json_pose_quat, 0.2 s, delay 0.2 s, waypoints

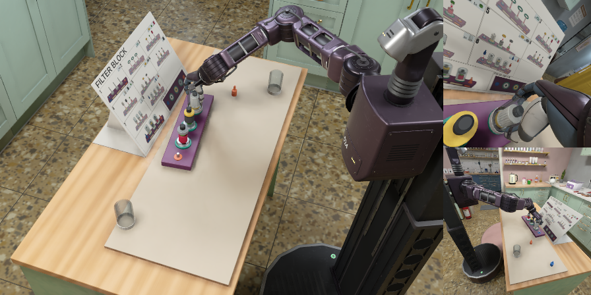R 459 -458 100, 0 0 -100, 44 -90 0, 47, tips 8 8 104, 22 66 105, 7 69 105, -8 37 49, -18 35 43. Base. Camera 562 749 1168, -11 -67 -74, -99 13 4
{"arm": {"position": [0.459, -0.458, 0.100], "rotation": [0.002, 0.974, 0.228, 0.001], "gripper": 0.047, "thumb": [0.008, 0.008, 0.104], "index": [0.022, 0.066, 0.105], "middle": [0.007, 0.069, 0.105], "ring": [-0.008, 0.037, 0.049], "little": [-0.018, 0.035, 0.043]}, "base": [0.000, 0.000, 0.000]}

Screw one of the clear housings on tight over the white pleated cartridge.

{"arm": {"position": [0.458, -0.459, 0.113], "rotation": [0.000, 0.974, 0.228, 0.000], "gripper": 0.062, "thumb": [0.012, 0.002, 0.104], "index": [0.020, 0.076, 0.105], "middle": [0.005, 0.076, 0.105], "ring": [-0.008, 0.034, 0.055], "little": [-0.018, 0.033, 0.047]}}
